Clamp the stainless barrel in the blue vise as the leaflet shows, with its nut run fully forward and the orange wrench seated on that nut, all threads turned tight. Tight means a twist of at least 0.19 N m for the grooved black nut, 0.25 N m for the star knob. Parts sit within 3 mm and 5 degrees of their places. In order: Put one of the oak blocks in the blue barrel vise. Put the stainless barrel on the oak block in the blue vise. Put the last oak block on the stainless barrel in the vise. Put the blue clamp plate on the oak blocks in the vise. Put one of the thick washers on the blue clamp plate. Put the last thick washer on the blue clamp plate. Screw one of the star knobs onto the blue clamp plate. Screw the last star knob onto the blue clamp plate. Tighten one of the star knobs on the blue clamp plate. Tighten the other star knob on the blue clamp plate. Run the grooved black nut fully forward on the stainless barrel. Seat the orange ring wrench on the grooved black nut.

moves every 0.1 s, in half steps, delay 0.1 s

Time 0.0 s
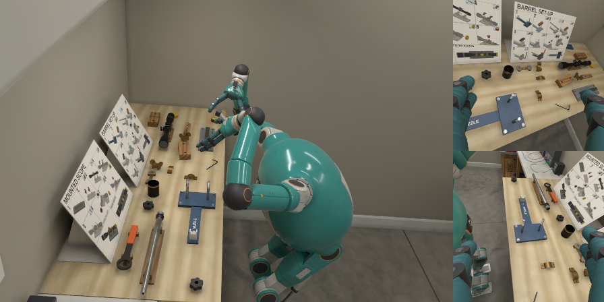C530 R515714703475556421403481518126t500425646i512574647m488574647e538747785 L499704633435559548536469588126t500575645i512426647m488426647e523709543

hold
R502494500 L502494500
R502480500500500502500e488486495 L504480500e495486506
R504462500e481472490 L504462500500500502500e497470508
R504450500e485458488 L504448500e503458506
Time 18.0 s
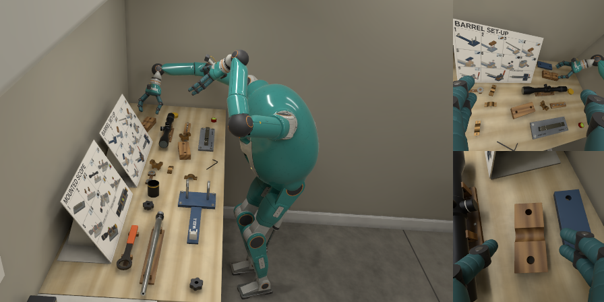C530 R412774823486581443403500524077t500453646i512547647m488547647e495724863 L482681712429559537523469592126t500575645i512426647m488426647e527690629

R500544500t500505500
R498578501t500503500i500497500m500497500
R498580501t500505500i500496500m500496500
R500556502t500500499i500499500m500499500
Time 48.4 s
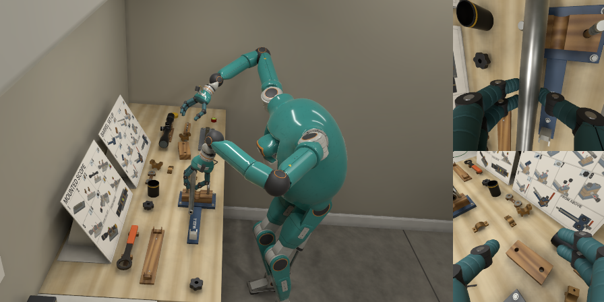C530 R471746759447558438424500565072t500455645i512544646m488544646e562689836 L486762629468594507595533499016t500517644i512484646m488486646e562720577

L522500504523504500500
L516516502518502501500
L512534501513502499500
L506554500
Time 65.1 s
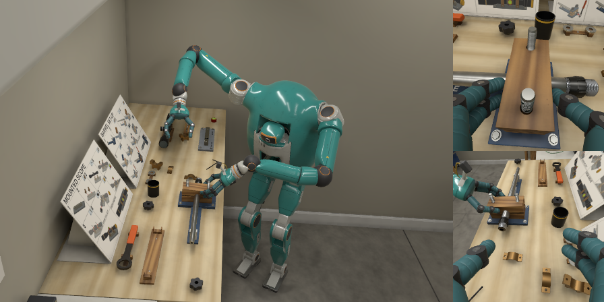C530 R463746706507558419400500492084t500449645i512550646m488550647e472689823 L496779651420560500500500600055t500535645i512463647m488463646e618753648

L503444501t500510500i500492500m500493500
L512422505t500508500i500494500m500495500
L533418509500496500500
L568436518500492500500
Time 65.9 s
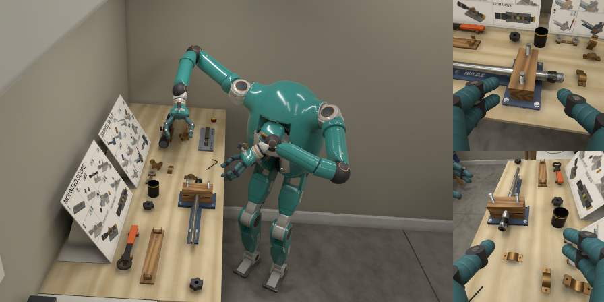C530 R463746705507557418400500492084t500449645i512550646m488550646e472689823 L523756656420559492490501600071t500545645i512456647m488456646e639744642

L616476504500490500500
L616478497500488500500
L618480492501488502500
L617482483501488502500
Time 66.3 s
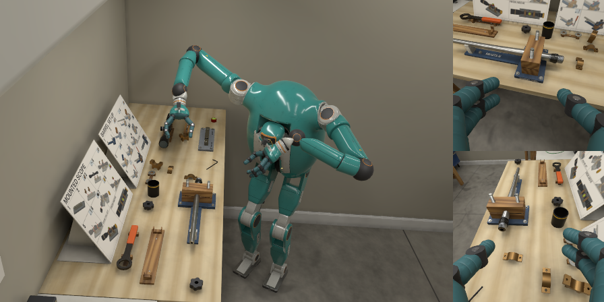C530 R463746705507557418400500492084t500449645i512550646m488550646e472689823 L548751655420558485481501598072t500545645i512456647m488456646e665738646

L615482475500488500500
L611484468500488500500
L600488465500488500500
L569492472500492500500
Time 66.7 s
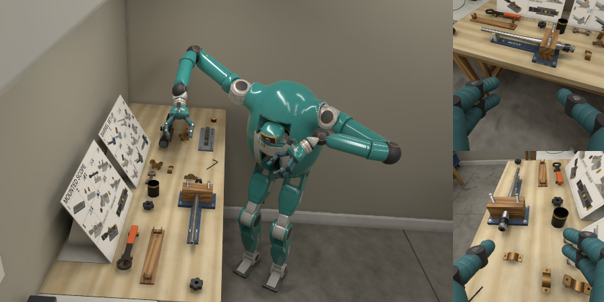C530 R463746705507557418400500492084t500449645i512550646m488550646e472689823 L572748648422558477472500596072t500545645i512456647m488456646e692719661

L541496479500496500500
L532496479500496500500
L528496481498496501500
L528498484e478348554
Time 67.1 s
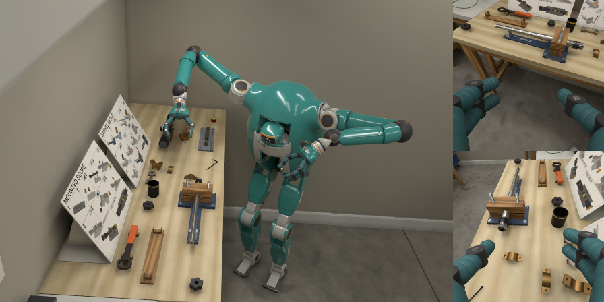C530 R463746705507558418400500492084t500449645i512550646m488550646e472689823 L580747643422558474469500595072t500545645i512456647m488456646e698699672

L530498485500498500500e462356554
L544496472500494500500e452370560
L558496457500492500500e435380563
L571496447498490501500e438406552
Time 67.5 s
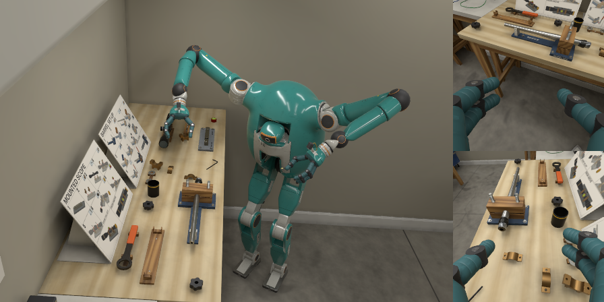C530 R463746706507558419400500492084t500449645i512550646m488550646e472689823 L590747637423558471465500594072t500545645i512456647m488456646e687669684

L579496438498490501500e467452531
L580496430498490501500e498490513
L554502453e506504503
Le504504500
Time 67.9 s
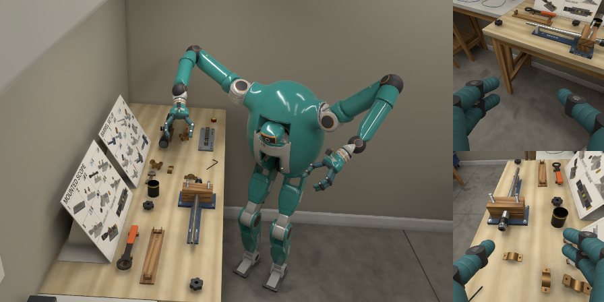C530 R463746705507558419400500492084t500449645i512550646m488550646e472689823 L605747625425557466459500591072t500545645i512456647m488456646e683664689

L499498498500498500500
hold
hold
L500500500
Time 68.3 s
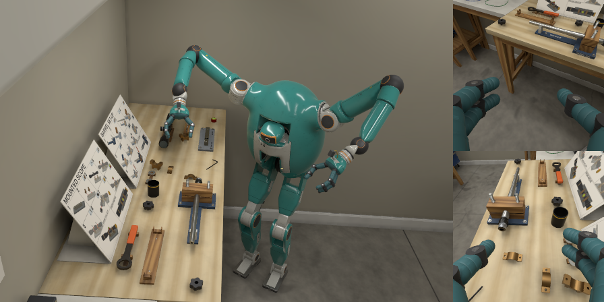C530 R463746706507558418400500492084t500449645i512550646m488550646e472689823 L605746624425557466458500591072t500545645i512456647m488456646e684664689

R501500497
hold
hold
hold
hold
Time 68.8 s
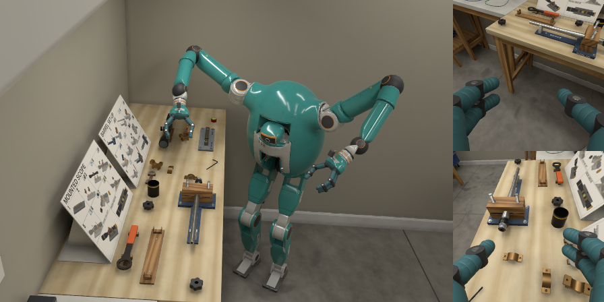C530 R463746705507558418400500492084t500449645i512550646m488550646e472689823 L605746624425557466458500591072t500545645i512456647m488456646e684664689

R502502499
R503504498503498501500
R505506497505494501500
R505506497508494502500
R507508496509492504500
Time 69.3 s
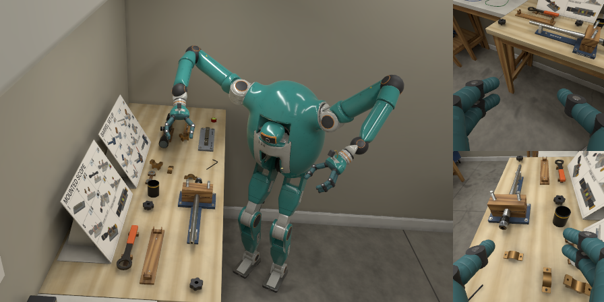C530 R464747705509560421401500489084t500449645i512550646m488550646e471689821 L605746624425557466458500591072t500545645i512456647m488456646e684664689

R509510495511490503500e490498483
R509512495512490505500e490496478
R509514495514490504500e488498479
R509514495515488505500e485504479
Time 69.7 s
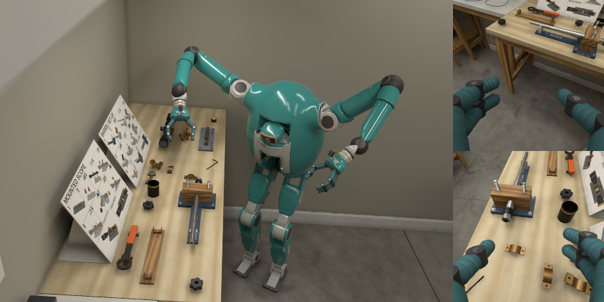C530 R466749704512568427402498481084t500449645i512550646m488550646e469689817 L605746624425557466458500591072t500545645i512456647m488456646e684664689

R508516498516488504500e484508477
R508516498516490504500e484510477
R506514499516490504500e483514480
R502514499516490504500e482518478
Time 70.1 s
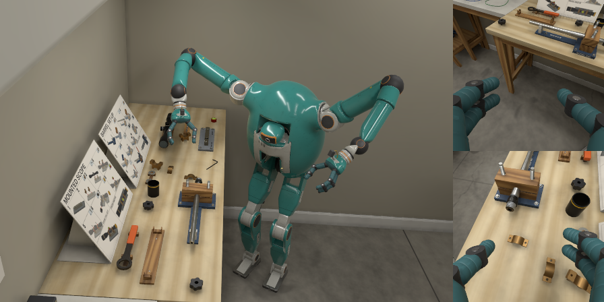C530 R468753703516576437404498473084t500449645i512550646m488550646e465691813 L605746624425557466458500591072t500545645i512456647m488456646e684664689

R498514501516492504500
R496514505516496504500
R492510507516496504500
R485510511516498504500e485534490
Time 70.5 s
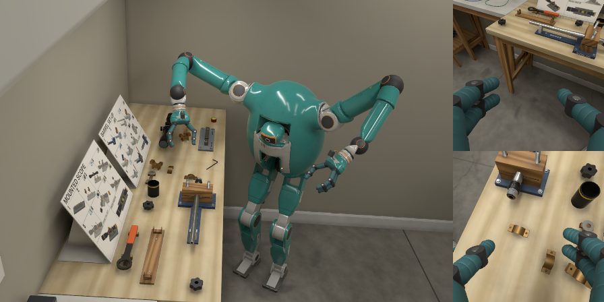C530 R467756705516584448405498468084t500449645i512550646m488550646e462696809 L605746624425557466458500591072t500545645i512456647m488456646e684664689

R479510515515502503500e486540496
R471510522515508503500e488546500
R466506525514510504500e491542505
R463502528514510504500e494536506
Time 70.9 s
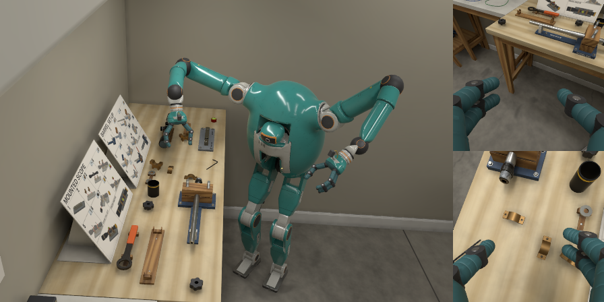C530 R462758708513589456404500471084t500449645i512550646m488550646e460702808 L605747624425557466458500591072t500545645i512456647m488456646e684664689

R460500535514512504500e497536511
R459504540513516502500e500536516
R455498547513518502500e503532521
R456498551513520502500e506528522
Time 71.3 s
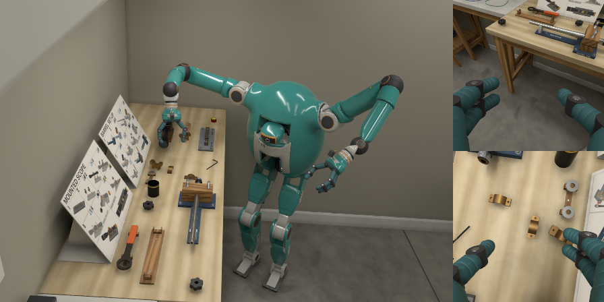C530 R453758716508593464402501481084t500449645i512550646m488550646e459710811 L605746624425557466458500591072t500545645i512456647m488456646e683664689

R455500554512522500500
R456498556510522501500
R458496559510520501500
R461496560510520501500e508514525
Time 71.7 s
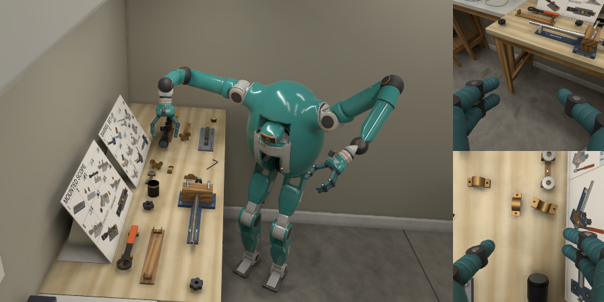C530 R442758730502596471400501499084t500449645i512550646m488550646e461718817 L605746624425557466458500591072t500545645i512456647m488456646e684664689

R466496557510520501500e510506524
R472496551510518501500e509502520
R476498546510516501500e508504518 Le494500501
R480496542507514500500e511506515
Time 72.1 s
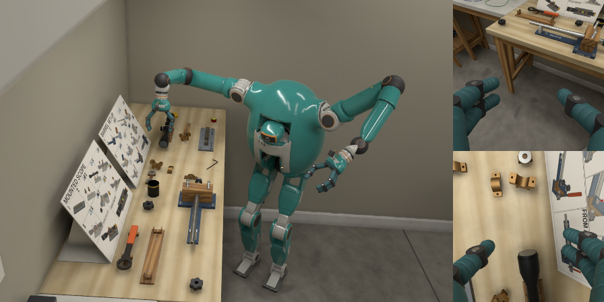C530 R436757742498597478401500513084t500449645i512550646m488550646e463720822 L605746624425557466458500591072t500545645i512456647m488456646e684664688

R483496535504512500500e509506511
R487492526503508501500
R494500517504506500500
hold
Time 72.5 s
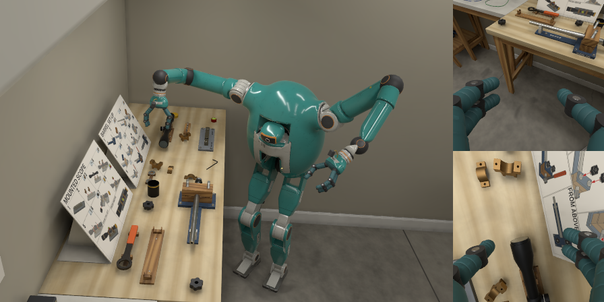C530 R433757748496598481402500520084t500449645i512550646m488550646e465721825 L605746624425557466458500591072t500545645i512456647m488456646e684664689

hold
hold
R475490537
R451482575
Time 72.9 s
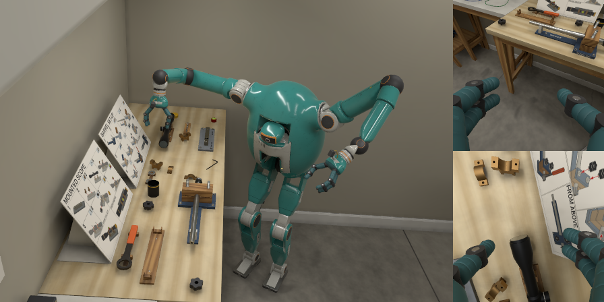C530 R431756751496598481402500520084t500449645i512550646m488550646e465722825 L605746624425557466458500591072t500545645i512456647m488456646e684664689

R442484591e516514532
R441490590e522494529
R443500589e519484528
R443510589e517490525
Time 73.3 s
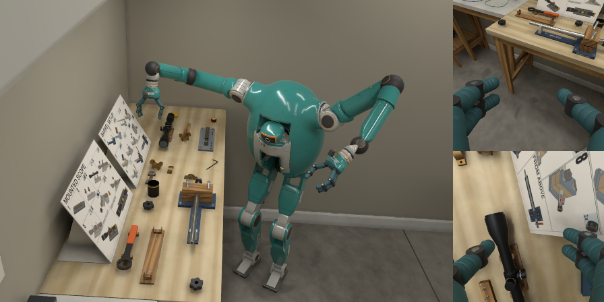C530 R420754768497598481402501520084t500449645i512550646m488550646e468723830 L605746625425557466458500591072t500545645i512456647m488456646e684664689

R442516587e513496518
R442524587
R444534586501500502500
R444538583
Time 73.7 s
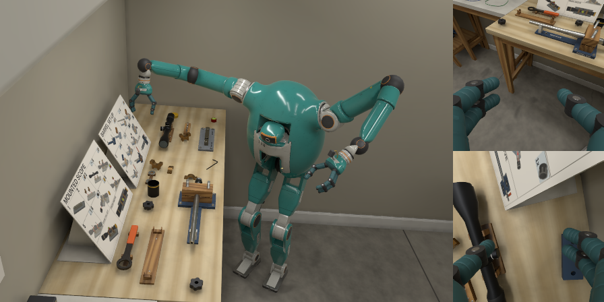C530 R406759790497598481402501520084t500449645i512550646m488550646e471723835 L605746624425557466458500591072t500545645i512456647m488456646e684664689

R448546581
R448550578
R449556576
R453554567
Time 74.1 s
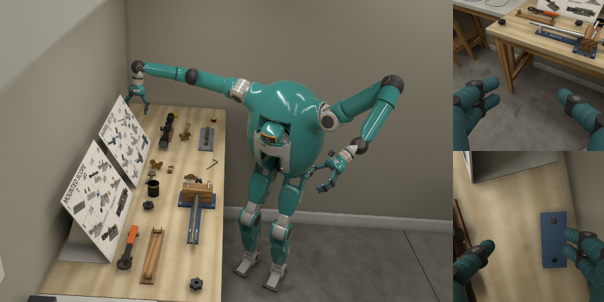C530 R395770807497598481402500520084t500449645i512550646m488550646e469725832 L605746624425557466458500591072t500545645i512456647m488456646e684664689

R471534542
R490512515
hold
hold
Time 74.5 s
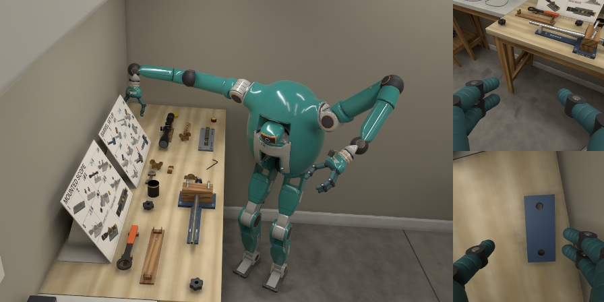C530 R391774813496598481402500520084t500449645i512550646m488550646e468725830 L605746624425557466458500591072t500545645i512456647m488456646e684664689

R489530497
R481560495500498500500
R482568497
R487562498
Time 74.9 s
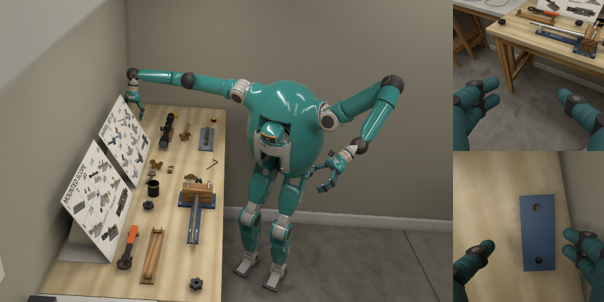C530 R389784812497598482402500519084t500449645i512550646m488550646e465729825 L605746624425557466458500591072t500545645i512456647m488456646e684664689

R495548499
R498534501
R500518500
hold
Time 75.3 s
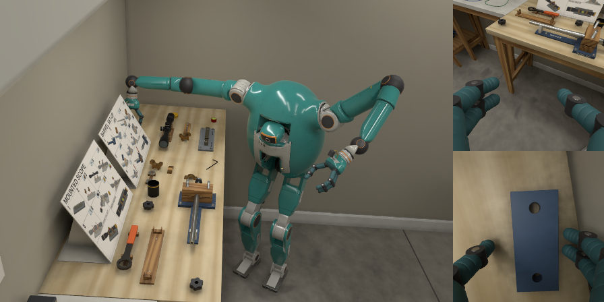C530 R388792812496598482402500519084t500449645i512550646m488550646e465733823 L605746624425557466458500591072t500545645i512456647m488456646e684664689

hold
Rt500505500i500495500m500495500
Rm500494500
Rt500505500i500495500
Ri500495500m500494500
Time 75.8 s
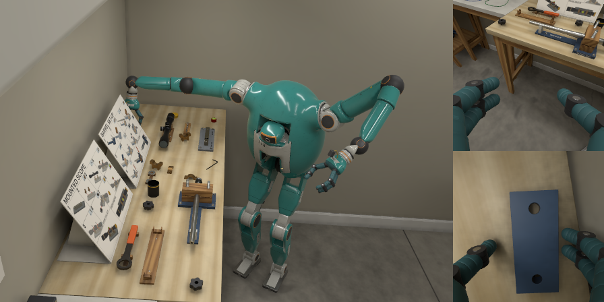C530 R388792812496598482402499519077t500453645i512547646m488548646e465733824 L605746624425557466458500591072t500545645i512456647m488456646e684664689

Ri500495500m500494500
Rt500501500i500495500m500494500
Rt500502500i500499500m500494501
Rt500503500i500501500m500494501
Rt500505500i500501500
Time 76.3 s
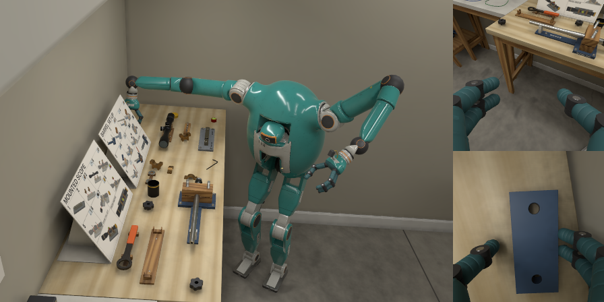C530 R388792812496598482402499519071t500455645i512544646m488544646e465733824 L605746624425557466458500591072t500545645i512456647m488456646e684664689

Rt500505500m500499500
Rt500505500
Rt500505500
Rt500505500
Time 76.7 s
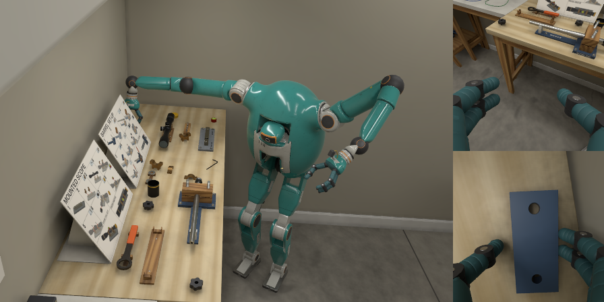C530 R388792812496598482402499519066t500461645i512545646m488544646e465733824 L605746624425557466458500591072t500545645i512456647m488456646e684664689

Rt500505500m500499500
Rt500505500
Rt500505500
Rt500505500m500499500
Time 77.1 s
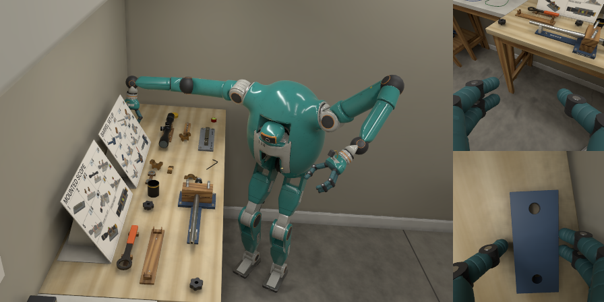C530 R388792812496598482402499519060t500467645i512545646m488544646e465733824 L605746624425557466458500591072t500545645i512456647m488456646e684664689

Rt500505500
Rt500505500
Rt500505500
Rt500505500
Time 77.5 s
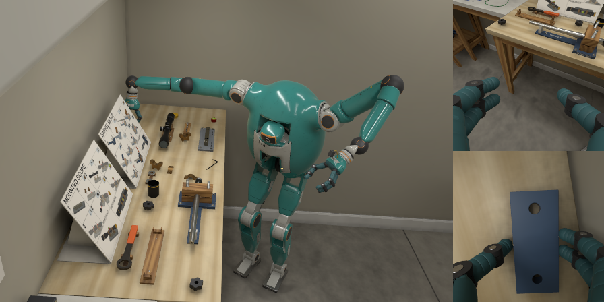C530 R388792812496598482402499519055t500472645i512545646m488544646e465733824 L605746624425557466458500591072t500545645i512456647m488456646e684664689

Rt500501500
Rt500508498i500492500m500492500
Rt500517494i500485499m500484499
Rt500523491i500479498m500478498
hold
Rt500524490i500480497m500479497
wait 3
R501500502
R501490502
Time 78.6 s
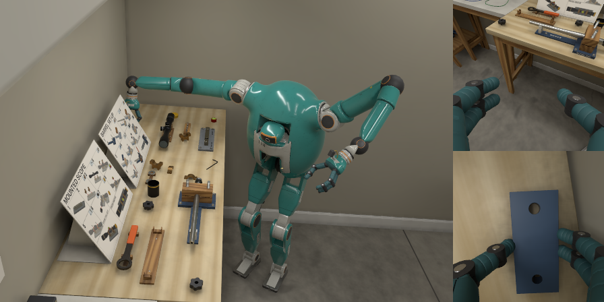C530 R388792812496598482402499519050t500475645i512542647m488542646e465733824 L605746624425557466458500591072t500545645i512456647m488456646e684664689

R500476500
R499458498
R501446497498500501500
R502458499
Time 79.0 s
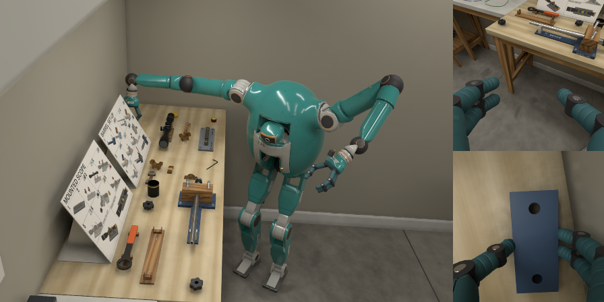C530 R388786812496598481402500519050t500475645i512542647m488542646e465730824 L605746624425557466458500591072t500545645i512456647m488456646e684664689

hold
R500492500
hold
R500490500
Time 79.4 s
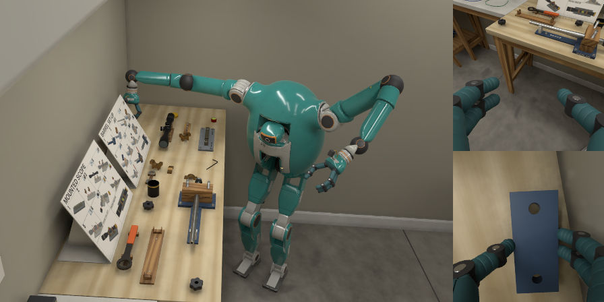C530 R388783812496598481402500519050t500475645i512542647m488542646e465729824 L605746624425557466458500591072t500545645i512456647m488456646e684664689

R502462499
R502432499
R502418499
R503418501
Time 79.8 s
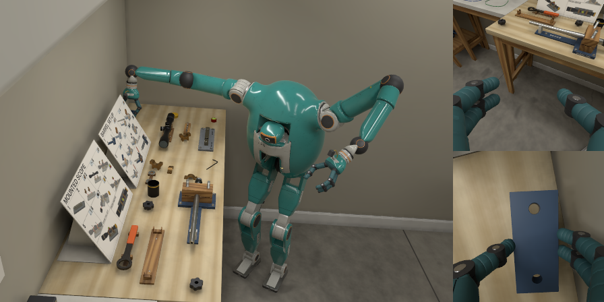C530 R388772812496598481402500519050t500475645i512542647m488542646e465724825 L605746624425557466458500591072t500545645i512456647m488456646e684664689

R500418500e498452489
R500424500e496454486
R502450499e499470491
hold
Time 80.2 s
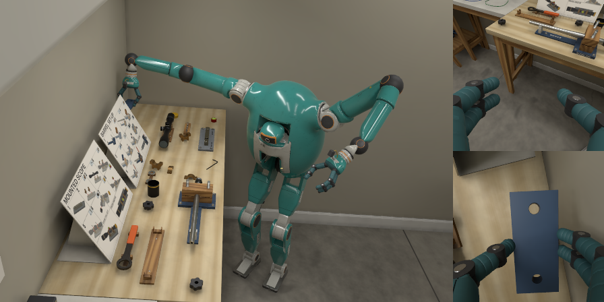C530 R388758812496598481402500519050t500475645i512542647m488542646e464715822 L605746624425557466458500591072t500545645i512456647m488456646e683664689

hold
hold
hold
R501494497501496502500
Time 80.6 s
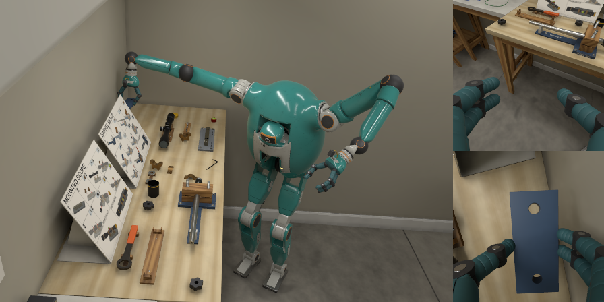C530 R388758812496598481402500519050t500475645i512542647m488542646e464715823 L605746624425557466458500591072t500545645i512456647m488456646e684664689

R501490490501490502500
R503486482500480500500
R506482471500470500500e495484484
R509480460501460502500e493478483
